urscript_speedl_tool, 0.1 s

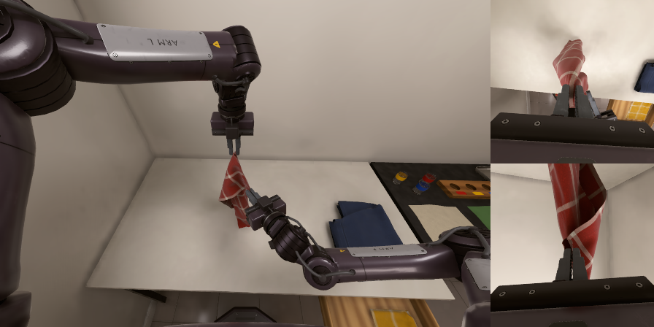R 17 487 334, -45 26 86, -89 0 -46, 2. L -34 363 408, 0 100 0, 100 0 0, 9. Base. Head 0 46. Camera 1646, 0 72 69, 100 0 0

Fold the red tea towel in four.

speedl(in_tool([0.000, 0.000, 0.000, 0.00, 0.00, 0.00]), a=5) # right
rq_move(247) # right
speedl(in_tool([0.000, 0.000, 0.000, 0.00, 0.00, 0.00]), a=5) # left
rq_move(238) # left
set_base([0.000, 0.000, 0.00])
set_head([0.00, 0.00])
